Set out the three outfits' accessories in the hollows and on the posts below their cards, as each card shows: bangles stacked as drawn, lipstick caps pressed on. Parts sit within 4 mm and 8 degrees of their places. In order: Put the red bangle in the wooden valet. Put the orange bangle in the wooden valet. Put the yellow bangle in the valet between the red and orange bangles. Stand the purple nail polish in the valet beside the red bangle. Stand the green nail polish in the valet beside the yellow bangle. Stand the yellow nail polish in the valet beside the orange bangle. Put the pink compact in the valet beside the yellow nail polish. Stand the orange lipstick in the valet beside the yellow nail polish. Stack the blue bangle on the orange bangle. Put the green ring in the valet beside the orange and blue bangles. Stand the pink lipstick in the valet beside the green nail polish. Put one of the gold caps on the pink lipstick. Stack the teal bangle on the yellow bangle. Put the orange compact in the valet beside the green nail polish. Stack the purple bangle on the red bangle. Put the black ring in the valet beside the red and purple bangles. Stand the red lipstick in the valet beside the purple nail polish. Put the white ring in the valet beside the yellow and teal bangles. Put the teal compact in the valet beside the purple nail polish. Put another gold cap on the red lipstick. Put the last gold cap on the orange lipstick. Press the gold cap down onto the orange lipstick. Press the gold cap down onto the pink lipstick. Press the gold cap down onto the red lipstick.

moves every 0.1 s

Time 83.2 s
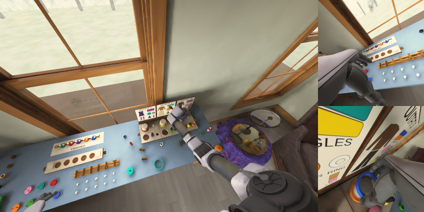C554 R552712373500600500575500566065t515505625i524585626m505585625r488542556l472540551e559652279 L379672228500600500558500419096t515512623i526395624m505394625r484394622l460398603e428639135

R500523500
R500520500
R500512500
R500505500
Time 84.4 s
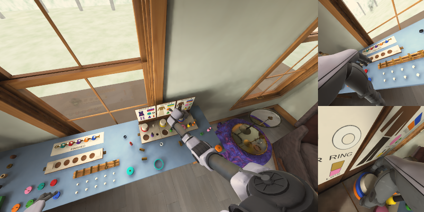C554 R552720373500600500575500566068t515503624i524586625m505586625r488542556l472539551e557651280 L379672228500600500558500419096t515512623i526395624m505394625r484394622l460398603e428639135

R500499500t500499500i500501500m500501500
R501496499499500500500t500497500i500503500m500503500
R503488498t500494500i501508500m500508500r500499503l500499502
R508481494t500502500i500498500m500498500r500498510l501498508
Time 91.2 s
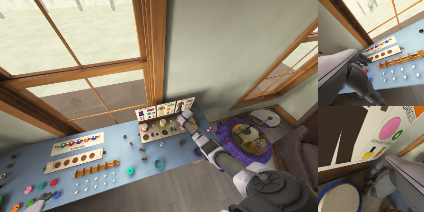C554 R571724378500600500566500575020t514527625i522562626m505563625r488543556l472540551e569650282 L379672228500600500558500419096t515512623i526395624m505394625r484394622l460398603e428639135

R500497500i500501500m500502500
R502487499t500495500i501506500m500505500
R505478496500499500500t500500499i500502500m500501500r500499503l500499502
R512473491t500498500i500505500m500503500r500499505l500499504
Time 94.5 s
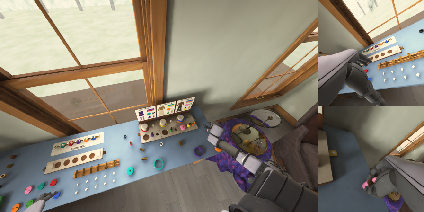C554 R612724345500600500557500582014t515532624i522562625m505561625r489540565l473538559e619639254 L379672228500600500558500419096t515512623i526395624m505394625r484394622l460398603e428639135

Ri500494498r500500497l500500498
Rr500500497l500500498
Rl500500498
Rr500500497l500500498
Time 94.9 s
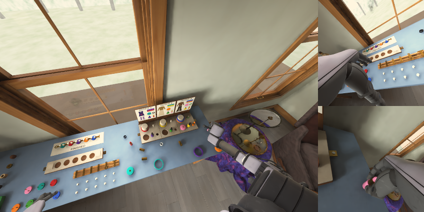C554 R612724345500600500557500582013t515533624i522562625m505560625r489540561l473538555e619639254 L379672228500600500558500419096t515512623i526395624m505394625r484394622l460398603e428639135

R500498500
R497488500500498500500r500501497l500501498
R490477501500496500500
R476470501500491500500
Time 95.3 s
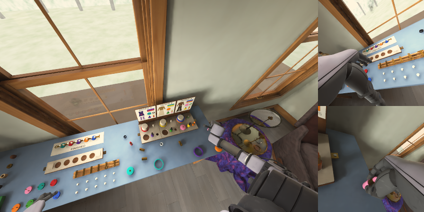C554 R610719345500600500555500584013t515533624i522562625m505560625r488541558l473539553e622636254 L379672228500600500558500419096t515512623i526395624m505394625r484394622l460398603e428639135

R461470501499487500500r500501499l500501498
R449476500499483500500
R443483501500481501500
R442490500500480501500r500501499l500501499
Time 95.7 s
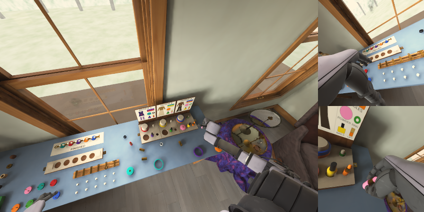C554 R591709345500600500535500594013t515533624i522562625m505560625r488542557l472539551e622637253 L379672228500600500558500419096t515512623i526395624m505394625r484394622l460398603e428639135

R440493501500479500500
R441496501500479500500
R440499501500479501500
R441502501500480501500
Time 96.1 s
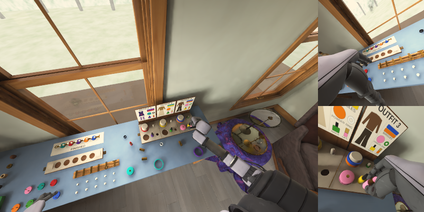C554 R567707346500600500506500600013t515533624i522562625m505560625r488543556l472540551e607649251 L379672228500600500558500419096t515512623i526395624m505394625r484394622l460398603e428639135

R442505501500481500500
R445510501500482500500
R451515500500484500500
R466521500500489500500
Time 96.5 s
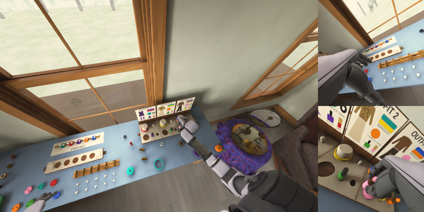C554 R544711346501600500481500598013t515533624i522562625m505560625r488543556l472540551e587658250 L379672228500600500558500419096t515512623i526395624m505394625r484394622l460398603e428639135

R479524500500493501500
R491516500
R498506500500499500500
hold
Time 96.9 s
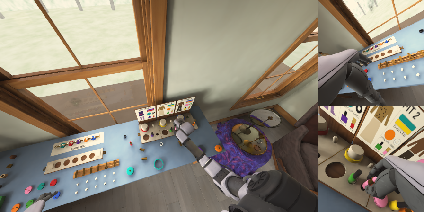C554 R538718347500600500474500597013t515533624i522562625m505560625r488543556l472540551e580659250 L379672228500600500558500419096t515512623i526395624m505394625r484394622l460398603e428639135

R501500500
hold
R501502498502500502500
R502504497503500504500
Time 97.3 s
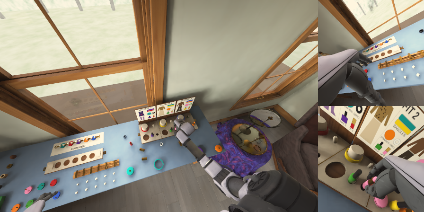C554 R538718346498600502474498597013t515533624i522562625m505560625r488543556l472540551e580659250 L379672228500600500558500419096t515512623i526395624m505394625r484394622l460398603e428639135

R502507497
R501508499
R499507501
R500506501
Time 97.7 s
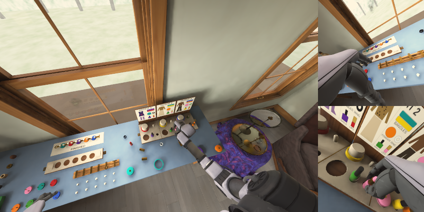C554 R538721346497600503474497597013t515533624i522562625m505560625r488543556l472540551e581659249 L379672228500600500558500419096t515512623i526395624m505394625r484394622l460398603e428639135

hold
R500501500
hold
hold
R500501500t501507498i500495499m500496499
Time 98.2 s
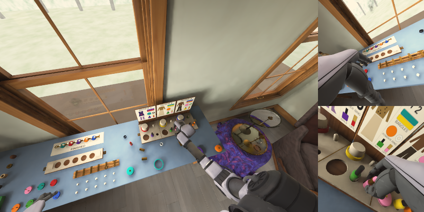C554 R539722346497600503474497597013t515533624i522562625m505560625r488543556l472540551e581659249 L379672228500600500558500419096t515512623i526395624m505394625r484394622l460398603e428639135

R500501500t500502500i500498500m500499500
Rt500499500i500501500m500501500
hold
Ri500501500
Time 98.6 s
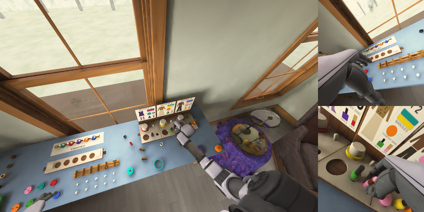C554 R539722346497600503474497597016t515531624i522563625m505562625r488543556l472540551e581659249 L379672228500600500558500419096t515512623i526395624m505394625r484394622l460398603e428639135

R500499500t500499500i500501500m500501500
R500498500t500497500i500503500m500503500
R500496500t500494500i500505500m500506500r500499503l500499502
R500488500r500498506l501498505
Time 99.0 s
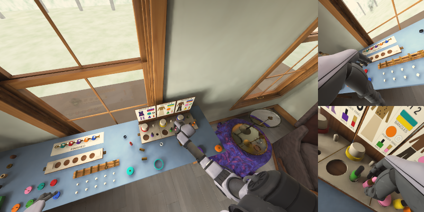C554 R538721346497600503474497597024t514527624i522567625m505566625r488542558l472540552e581659249 L379672228500600500558500419096t515512623i526395624m505394625r484394622l460398603e428639135

R500479500r500497507l501498506
R500473500r500499505l500499505
R500473500r500500504l500499504
R500483500
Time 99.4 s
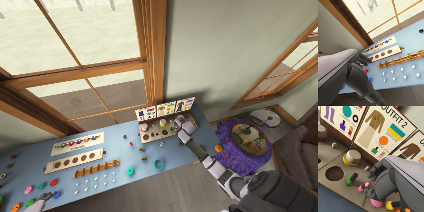C554 R539710346497600503474496597028t514525624i522568625m505568625r489540565l473537558e584659249 L379672228500600500558500419096t515512623i526395624m505394625r484394622l460398603e428639135

Rr500500502
hold
R500500500
hold
Rt500496501i500506501m500496498
Rt500485502i501517502m500484486
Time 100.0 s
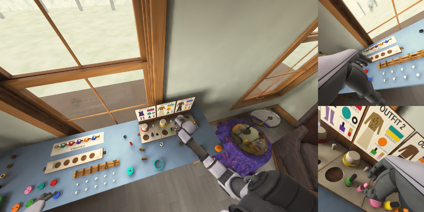C554 R539710346497600503474497597029t514524624i523570626m505567625r489540566l473537559e585658249 L379672228500600500558500419096t515512623i526395624m505394625r484394622l460398603e428639135

Rt500472501i502527501m500477469
Rt501469498i503527498m500482459
Rt501478497i502519497m500493467
Rm500498485
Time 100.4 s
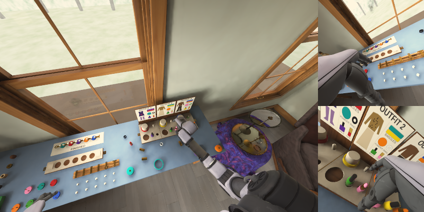C554 R539710346497600503474497597066t515492624i526602625m505543581r489540566l473537559e585658249 L379672228500600500558500419096t515512623i526395624m505394625r484394622l460398603e428639135

Rm500499494
Rm500500497
R500499500t500501500i500498500
R500494499499497500500t500504501i500495501
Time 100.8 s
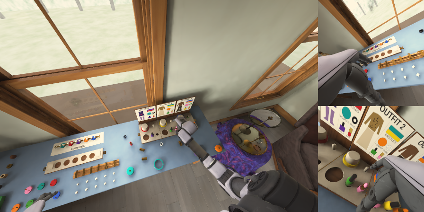C554 R539710346497600503474497597070t515488623i526604625m505543575r489540566l473537559e585658249 L379672228500600500558500419096t515512623i526395624m505394625r484394622l460398603e428639135

R501489497498494501500t500508501i499492501
R502488494495489501500t500510501i499491501
R504491490493485501500t500511500i499490500
R503495488493483502500t500510500i499490500
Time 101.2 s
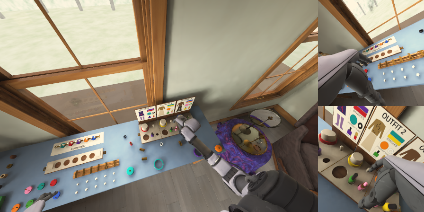C554 R539705343496600496460502592053t515500624i525593626m505543574r489540566l473537559e592656252 L379672228500600500558500419096t515512623i526395624m505394625r484394622l460398603e428639135

R503500487492482502500t500510500i499490500
R504503487492482502500t500510500i499490500
R504503489492482502500t500511500i499490500
R503504489492482502500t500511500i499489500
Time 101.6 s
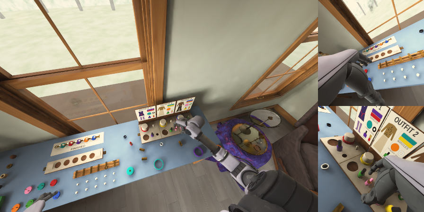C554 R541706337496599484438510578034t515513624i523580626m505543574r489540566l473537559e601651257 L379672228500600500558500419096t515512623i526395624m505394625r484394622l460398603e428639135

R502505489492482502500t500509500i499489500
R502505490492483502500t500507500i500495500
R502506490492482502500t500498500i500497500
R503506490492482502500t500503499i499492498m500500499r500500499
